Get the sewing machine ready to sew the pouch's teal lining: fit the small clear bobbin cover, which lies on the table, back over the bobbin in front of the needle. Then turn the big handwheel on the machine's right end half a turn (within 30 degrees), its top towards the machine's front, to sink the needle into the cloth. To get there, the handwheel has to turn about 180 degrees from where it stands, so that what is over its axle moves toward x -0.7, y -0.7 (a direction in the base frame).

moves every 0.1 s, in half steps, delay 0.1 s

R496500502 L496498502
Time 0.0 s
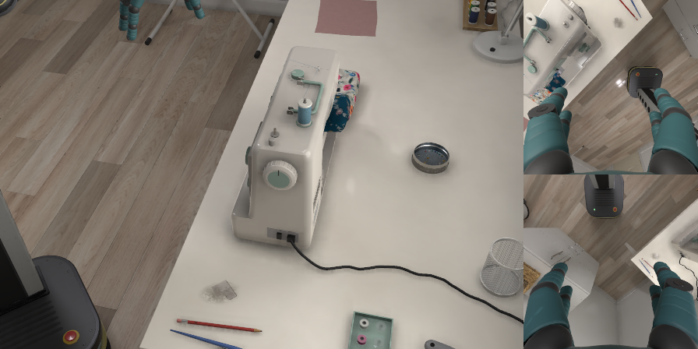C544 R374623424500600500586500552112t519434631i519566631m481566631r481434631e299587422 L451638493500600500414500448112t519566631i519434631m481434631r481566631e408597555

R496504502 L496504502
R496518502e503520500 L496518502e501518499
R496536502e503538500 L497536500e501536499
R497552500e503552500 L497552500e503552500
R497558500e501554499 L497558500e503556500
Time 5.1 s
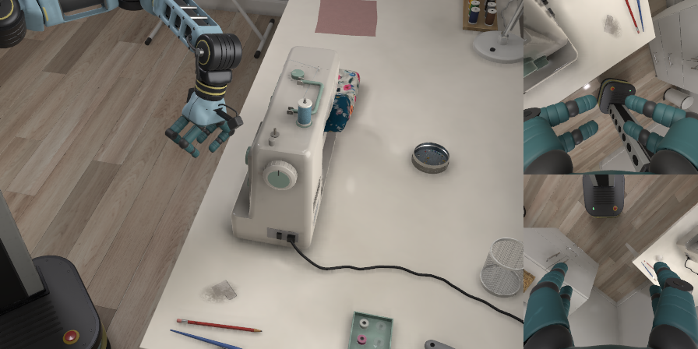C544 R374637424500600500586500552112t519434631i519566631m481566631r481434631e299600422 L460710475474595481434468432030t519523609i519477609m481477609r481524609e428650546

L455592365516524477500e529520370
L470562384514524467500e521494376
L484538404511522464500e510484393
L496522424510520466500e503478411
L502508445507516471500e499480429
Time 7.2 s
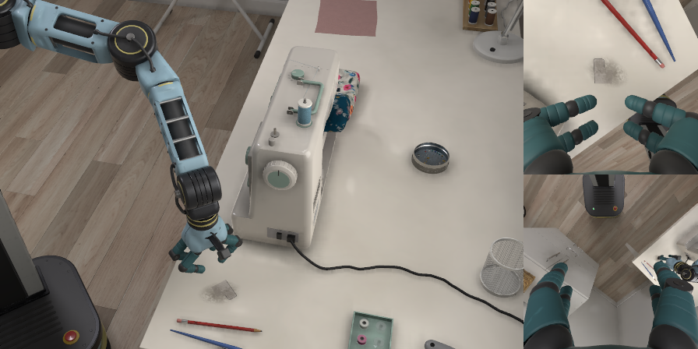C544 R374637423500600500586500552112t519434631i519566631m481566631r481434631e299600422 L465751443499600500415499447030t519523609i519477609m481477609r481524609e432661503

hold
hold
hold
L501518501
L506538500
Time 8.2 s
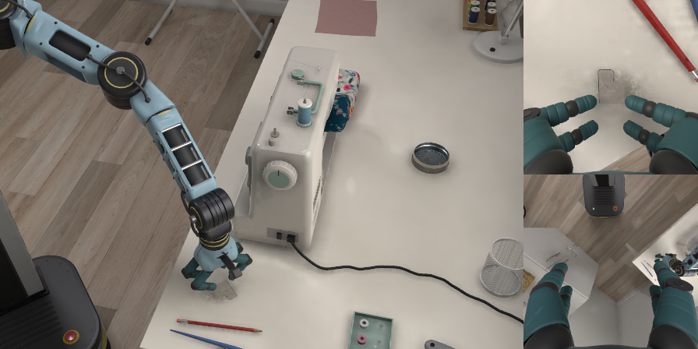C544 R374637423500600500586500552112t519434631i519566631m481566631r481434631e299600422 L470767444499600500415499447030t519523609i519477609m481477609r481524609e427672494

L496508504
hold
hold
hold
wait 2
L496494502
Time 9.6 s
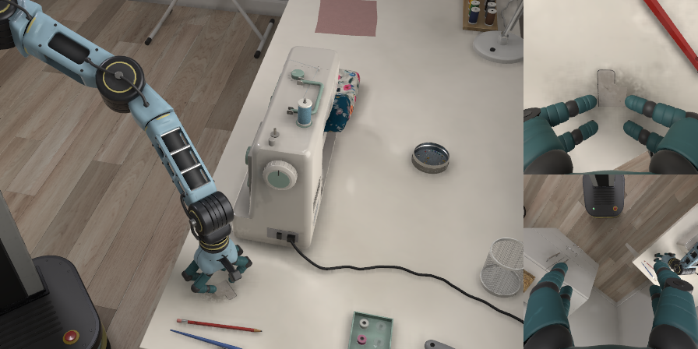C544 R374637423500600500586500552112t519434631i519566631m481566631r481434631e299600422 L469769444500600500415500447030t519523609i519477609m481477609r481524609e426674493

L493508505
L493508505
L492508506
L492510506
L496496502
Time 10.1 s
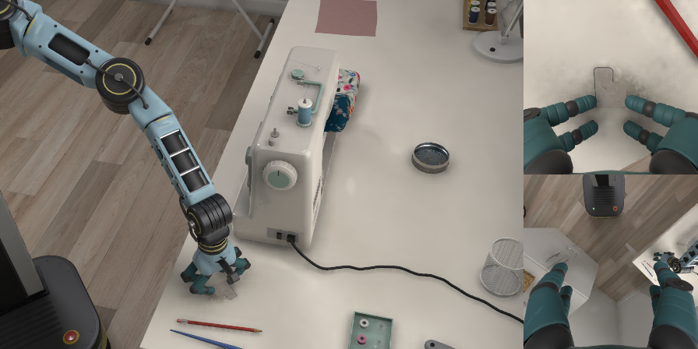C544 R374637423500600500586500552112t519434631i519566631m481566631r481434631e299600422 L469771445500600500415500447030t519523609i519477609m481477609r481524609e426675494

hold
Li500499501m500499501
hold
hold
hold
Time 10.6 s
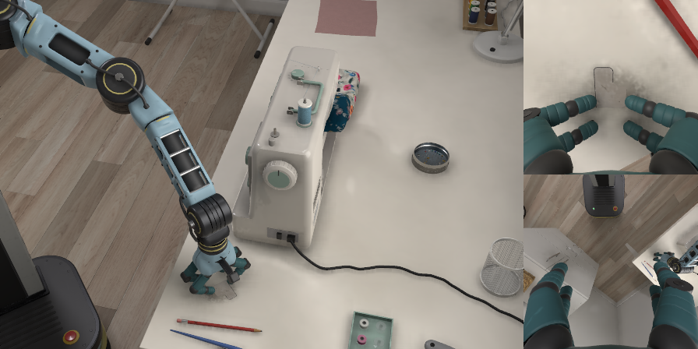C544 R374637424500600500586500552112t519434631i519566631m481566631r481434631e299600422 L469771445500600500415500447031t519523609i519477609m481476609r481524609e426674494

Lt500499500i500501500m500501500r500499500
L497498503t500495500i500505500m500505500r500495500
hold
Lt500495500i500505500m500505500r500495500
Lm500505500r500495500
Lt500500499i500500499m500505500r500495500
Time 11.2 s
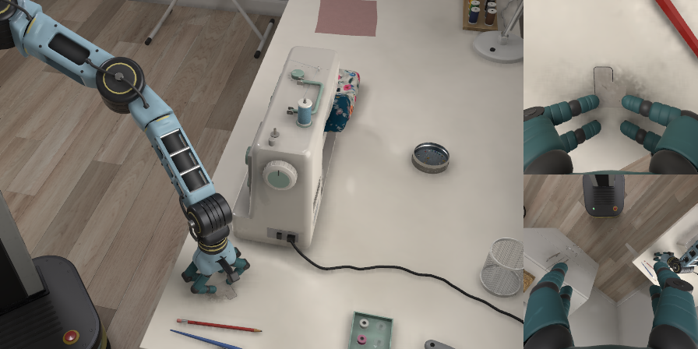C544 R374637424500600500586500552112t519434631i519566631m481566631r481434631e299600422 L469771445500600500415500447024t519519610i519479610m481481609r481519609e426674494

Lt500500499m500505500r500495500
Lm500505500r500495500
Lm500505500r500495500
Lm500505500r500495500
Lm500505500r500495500
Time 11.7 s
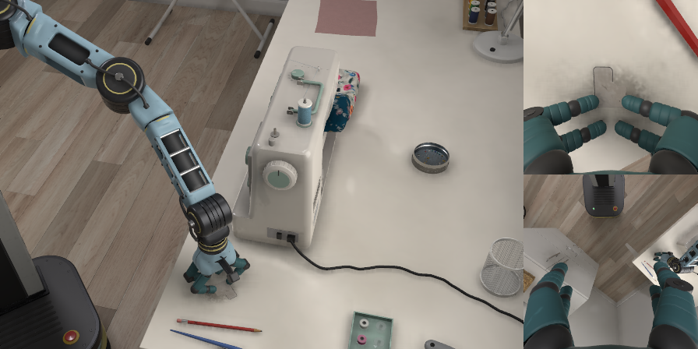C544 R374637424500600500586500552112t519434631i519566631m481566631r481434631e299600422 L469771445500600500415500447024t519520609i519479609m481487609r481513609e426674494

Lm500505500r500495500
Lm500505500r500495500
Lt500499499i500502499m500501499r500499499
Lt500497498i500505498m500503497r500498497
L497494500t500496499r500497497
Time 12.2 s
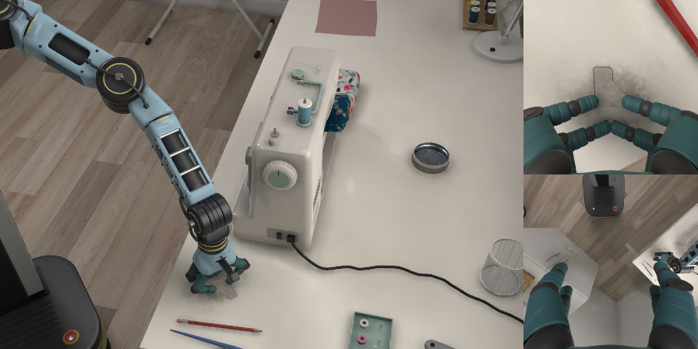C544 R374637424500600500586500552112t519434631i519566631m481566631r481434631e299600422 L469771445500600500415500447024t519519609i519479609m481493609r481507609e426674494

L497490500
L497488506500508497500
L501490514500520497500t500497498i500506497
L502494521500530500500
L504496522500536500500
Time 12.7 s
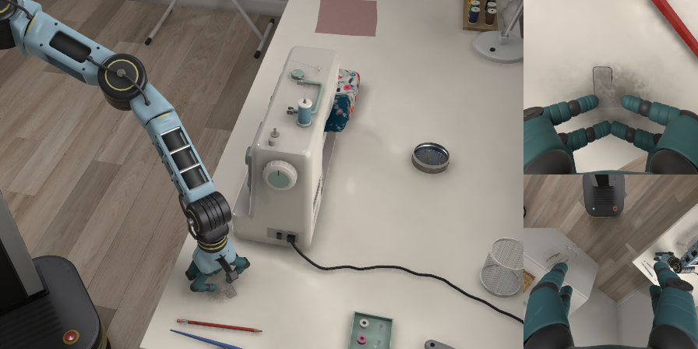C544 R374637423500600500586500552112t519434631i519566631m481566631r481434631e299600422 L469770445501600500413500451024t519519609i519479609m481494608r481506608e427673496

L504498522500538500500
L504496522500538500500
L504496522500538500500
L505496521500538500500
L505498521500538500500
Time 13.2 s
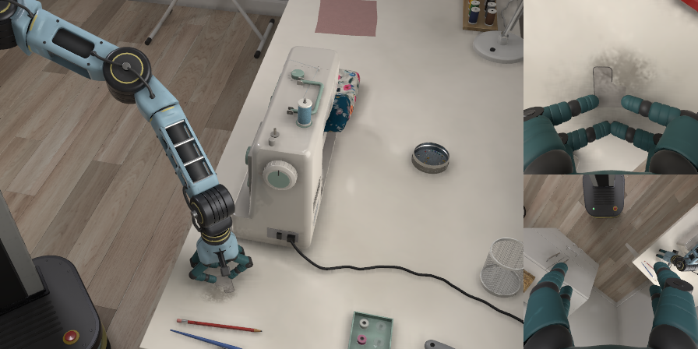C544 R374637424500600500586500552112t519434631i519566631m481566631r481434631e299600422 L470769450500600500403500477024t519519609i519479609m481494608r481506608e428672500

L504498520500538500500
L504498520500538500500
L505498518500538500500
L505498518501538499500
L505498518501536499500
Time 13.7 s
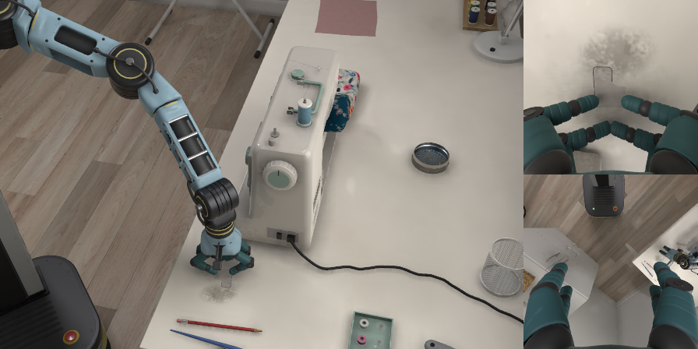C544 R374637424500600500586500552112t519434631i519566631m481566631r481434631e299600422 L472769454500600500400500503024t519519609i519479609m481494608r481506608e429672503

L504500514500528500500
L502504510500516500500
L499504504
hold
hold
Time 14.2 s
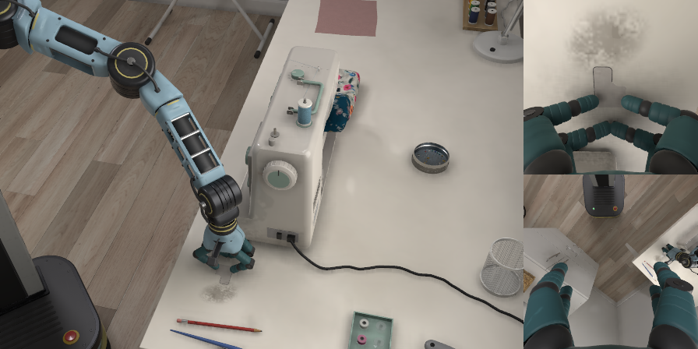C544 R374637424500600500586500552112t519434631i519566631m481566631r481434631e299600422 L473770457500600500403500524024t519519609i519479609m481494608r481506608e429673503

hold
Lt500498499i500504498m500502499r500498499
Lt500499500i500501500m500501500r500499500
Lt500501500i500499500m500499500r500501500
Lt500504500i500496500m500496500r500504500
Lt500506500i500495501m500493500r500507500
Lt500504500m500485500r500515500
Lt500501500i500500499
Li500501499m500490500r500510500
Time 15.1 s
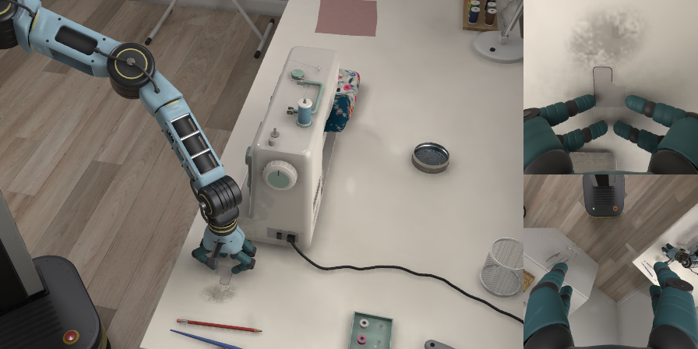C544 R374637424500600500586500552112t519434631i519566631m481566631r481434631e299600422 L473770457500600500403500524033t519524609i519475610m481487609r481513609e429673503

hold
L496492502i500501500
L496484502
L499468501
L499450501
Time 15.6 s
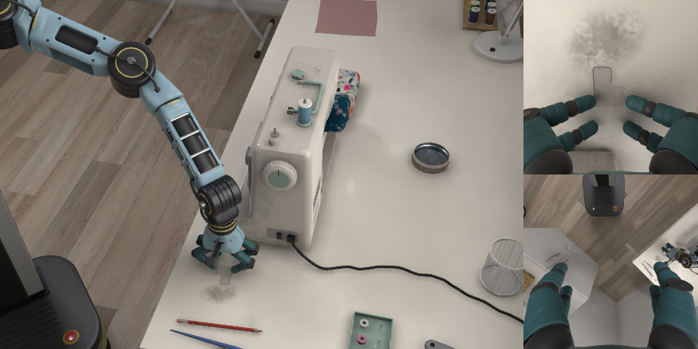C544 R374637423500600500586500552112t519434631i519566631m481566631r481434631e299600422 L473770456500600500403500524031t519524609i519476609m481477609r481523609e430672504

L497428503
L496414502
L496422502
L497440500
L497464500
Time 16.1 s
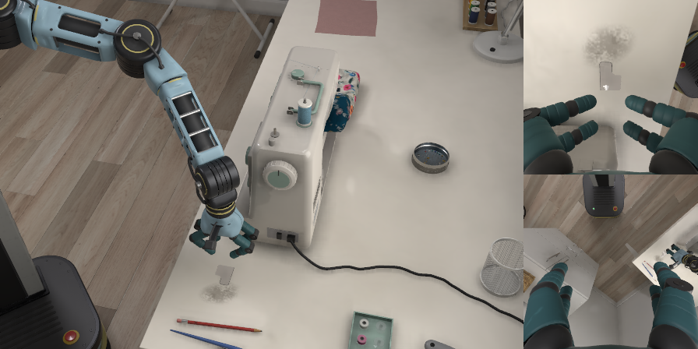C544 R374637424500600500586500552112t519434631i519566631m481566631r481434631e299600422 L473757457501600500403501524031t519524609i519476609m481477609r481523609e433664511

hold
hold
hold
hold
L496500499
L490504488493502502500
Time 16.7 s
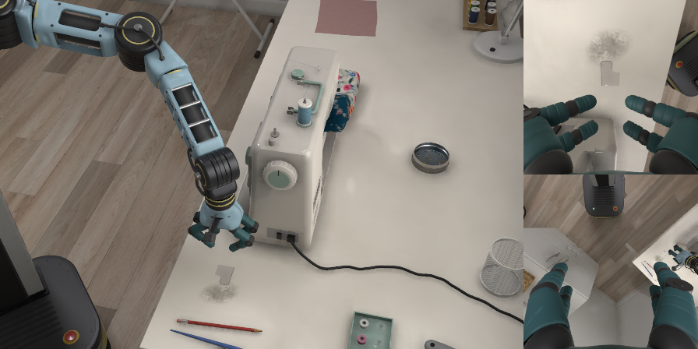C544 R374637424500600500586500552112t519434631i519566631m481566631r481434631e299600422 L473752457500600500403500524031t519524609i519476609m481477609r481523609e433662513

L479512467482502502500
L463520439468502503500e499508499
L448522415455500505500e497512500
L434522394442496507500e496520502
L426514379430490509500e495526506
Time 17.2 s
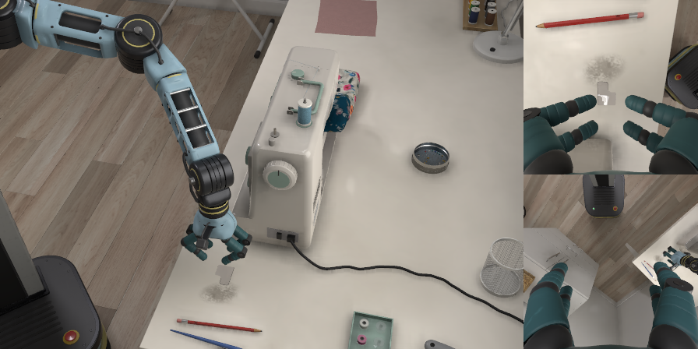C544 R374637424500600500586500552112t519434631i519566631m481566631r481434631e299600422 L468755447498599485403502525031t519524609i519476609m481477609r481523609e433663513

L424502372421482509500e492532512
L429486373416472510500e491534513
L441470387414458508500e490538517
L460458410415446507500
L480454441421432507500e486542525
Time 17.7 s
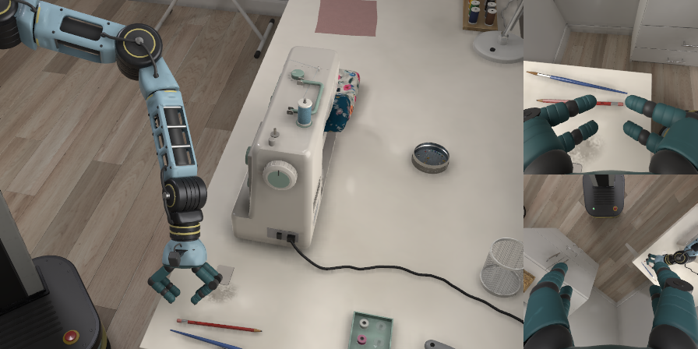C544 R374637424500600500586500552112t519434631i519566631m481566631r481434631e299600422 L455756422498580440401505511031t519523609i519476609m481477609r481523609e432669514

L502456480431422505500e486542525
L518468519445412504500e484540526
L530484557460408502500e483540528
L533500589473406500500e483536525
L527514616487408499500e483532522
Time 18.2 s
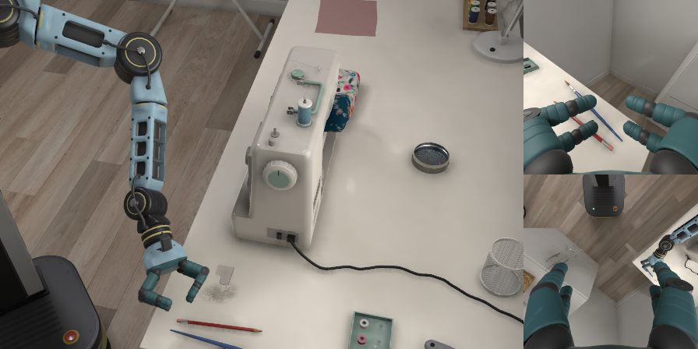C544 R374637424500600500586500552112t519434631i519566631m481566631r481434631e299600422 L455747414536542417409495458031t519523609i519477609m481477609r481523609e429677520

L516520631499412499500e484528521
L505524634508420500500e485526516
L495522628514430499500
L488518611515442498500
L486512590514456499500
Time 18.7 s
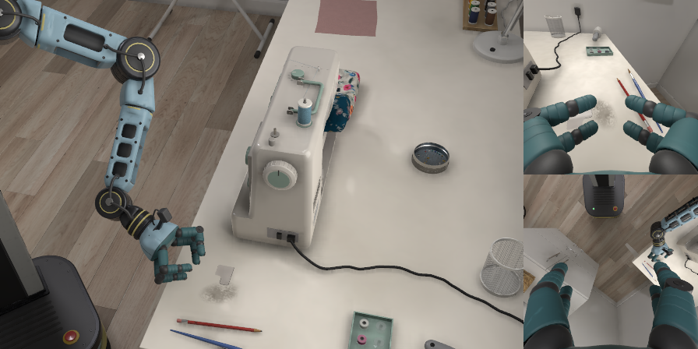C544 R374637424500600500586500552112t519434631i519566631m481566631r481434631e299601422 L461751442581539456456493411031t519523609i519477609m481477609r481523609e426682525

L487508561511470499500
L492504536
L495500514504492498500
hold
hold
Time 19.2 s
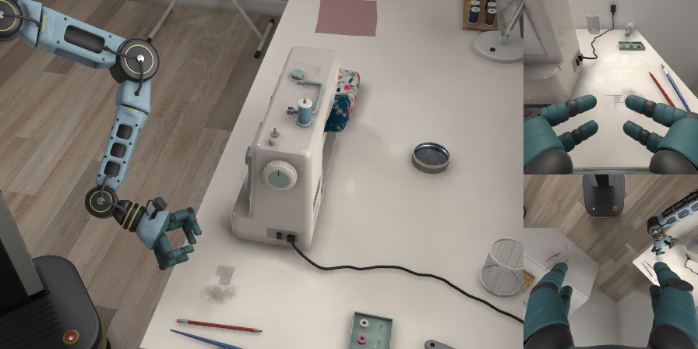C544 R374637424500600500586500552112t519434631i519566631m481566631r481434631e299601422 L459753455588541477475500403031t519523609i519477609m481477609r481523609e425683526

L497498500
hold
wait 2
L499500501
hold
hold
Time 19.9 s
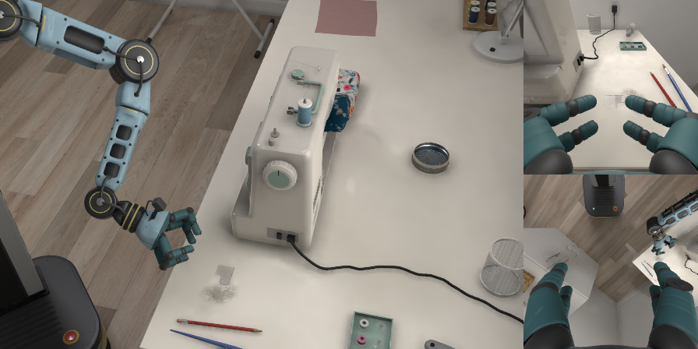C544 R374637424500600500586500552112t519434631i519566631m481566631r481434631e299601422 L459753455589541478476500403031t519523609i519477609m481477609r481523609e425684526

L497498500
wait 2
L508506497500500497500t500495500i500505500m500505500r500495500
L521514495497500494500
L538526491497500492500t500499500i500501500m500501500r500500501
L548532489497500489500t500496498i500506497m500506498r500495498
L545534489497500489500t500499500i500501500m500501500r500499500
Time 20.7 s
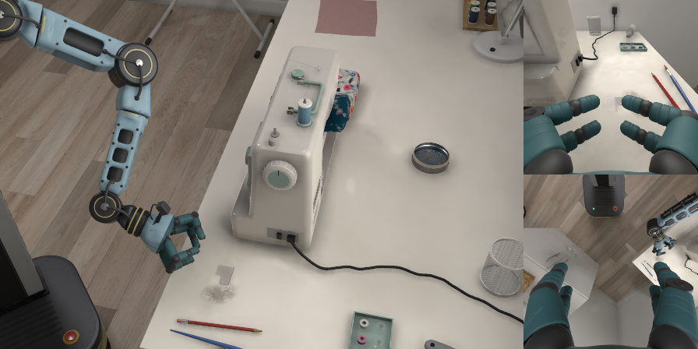C544 R374637424500600500586500552112t519434631i519566631m481566631r481434631e299601422 L461755454589539478476500403023t519519609i519480609m481480609r481520609e424685524

L536530490498500490500t500496499i500505498m500505498r500495498
L522522493t500501501i500499501m500499501r500500501
L513514495
L504508498
hold
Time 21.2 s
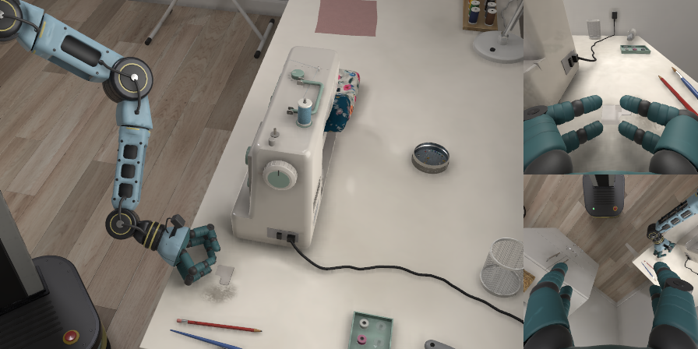C544 R374637423500600500586500552112t519434631i519566631m481566631r481434631e299601422 L470761452592532477476500403019t519518609i519483608m481483608r481518608e421690519

hold
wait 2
L500500500
L503504500
L504506498
L504506498
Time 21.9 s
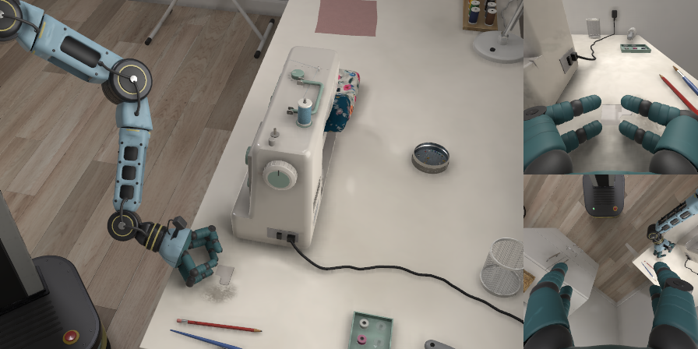C544 R374637424500600500586500552112t519434631i519566631m481566631r481434631e299601422 L471762452592532477476500403021t519519609i519482609m481482609r481518609e421690518

L504506498
L504508498
L503508500
L501508499
L496498502
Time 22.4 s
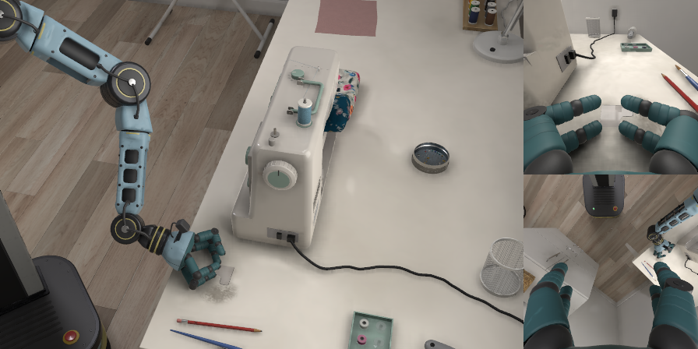C544 R374637424500600500586500552112t519434631i519566631m481566631r481434631e299601422 L472764451592532477476500403021t519519609i519482609m481482609r481518609e420691517

Lr500501501
hold
hold
Lm500500501r500501501
hold
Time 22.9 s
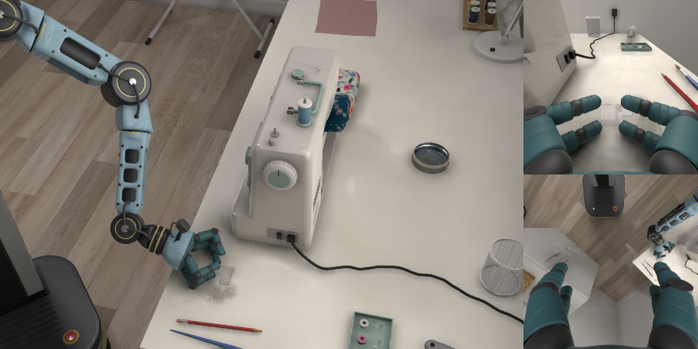C544 R374637424500600500586500552112t519434631i519566631m481566631r481434631e299601422 L472764451592533477476500403021t519519609i519482609m481481609r481518609e421691517

hold
L499498501r500501500
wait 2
Lt500495500i500505500m500505500r500495500
hold
Lt500495500i500505500m500505500r500495500
Lt500495500i500505501m500501500r500500499
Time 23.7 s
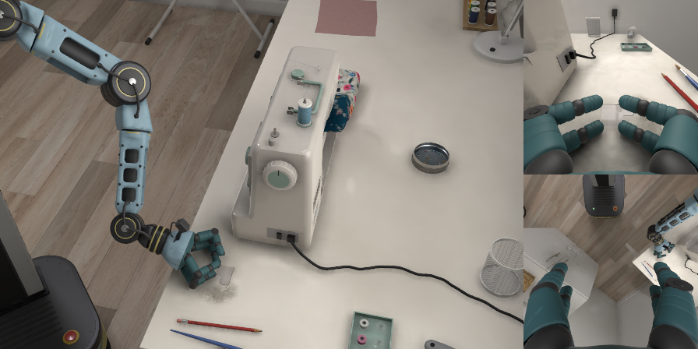C544 R374637424500600500586500552112t519434631i519566631m481566631r481434631e299601422 L472764451592533477476500403014t519515609i519485609m481484610r481517610e421691518

Lt500495500i500505500r500500499
Lt500495500i500505500
Lt500495500i500505500m500500499
Lt500495500i500505500
Lt500500499i500500499m500502499r500499499
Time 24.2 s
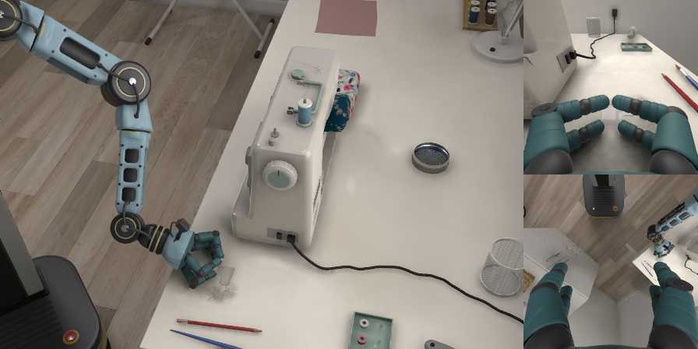C544 R374637424500600500586500552112t519434631i519566631m481566631r481434631e299601422 L472764452592533477476500403002t519509609i519491609m481484610r481517609e421691518

Lt500500499i500502498m500505498r500496498
Li500501498m500504498r500497498
Lt500498498i500503497m500506496r500494497
Li500504497m500507496r500494496
hold
Lt500500501i500500501m500504498r500497498
Lt500500501i500499500
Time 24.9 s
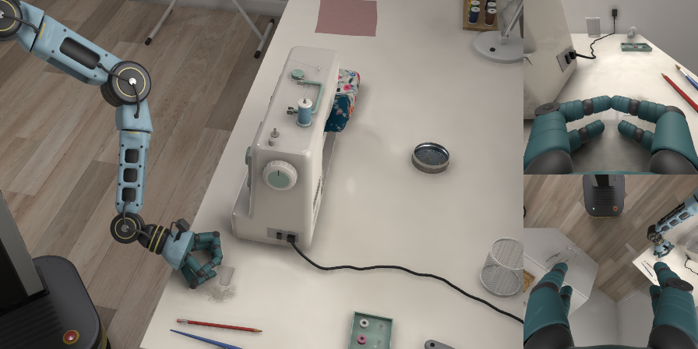C544 R374637424500600500586500552112t519434631i519566631m481566631r481434631e299601422 L472764452592532477476500403000t519507608i519493608m481485610r481517609e421691518

L499496501
L499492501t500500499i500501499
L496482504t500498498i500503498m500506496r500494497
L489466512500500500500i500504498m500507496
L481446526500500503500
L471426544t500501500i500500501m500503498r500497498
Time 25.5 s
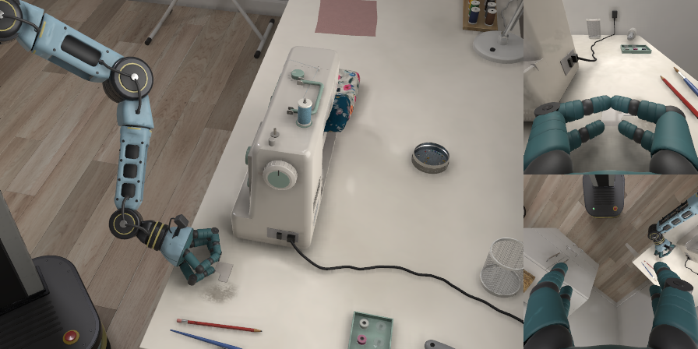C544 R374637423500600500586500552112t519434631i519566631m481566631r481434631e299601422 L471761453592533477476500403000t519506608i519494607m481485610r481517609e422690519

L467414560500500503500t500501500i500499500m500503498
L470412575500500503500t500499500
L482424589500500503500i500501499m500504498r500495498
L497442605501500501500t500497498i500504497m500506496r500493496
L511458616501500501500
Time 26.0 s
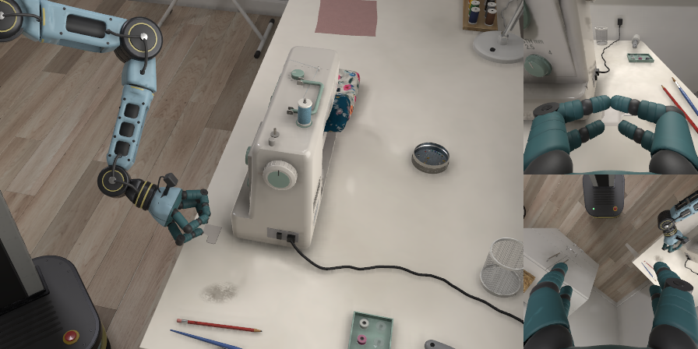C544 R374637424500600500586500552112t519434631i519566631m481566631r481434631e299601422 L466744467590536477475499403000t519507608i519493608m481485610r481517610e427675535

L520468624t500501500i500501500m500503498r500497498
L526472626t500501500
L530476627501498501500
L534482626
L541486624t500498499i500502498m500506497r500494497
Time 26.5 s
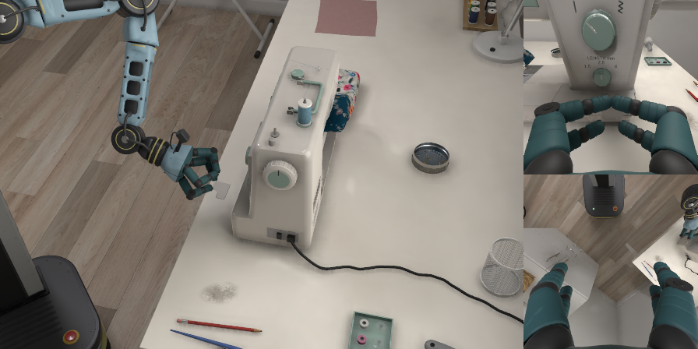C544 R374637424500600500586500552112t519434631i519566631m481566631r481434631e299601422 L470738491590537477475500403000t519507608i519493608m481485610r481517610e426656549

L548492622500500503500t500497499i500503498m500506496r500493496
L553496621
L554500622502500504500t500500501i500499500m500503498r500497498
L555500621i500499500
L557500616i500500499
